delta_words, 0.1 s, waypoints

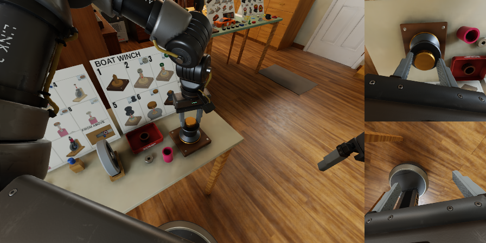R 414 349 146, 0 100 0, 95 0 -31, 110. L 29 395 359, 0 100 0, -96 0 -28, 51. Base. Head 18 48. Camera 1288, 0 74 67, 100 0 0

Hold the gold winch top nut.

R down 1 L away 1 ccw 17 B500500500 E496500
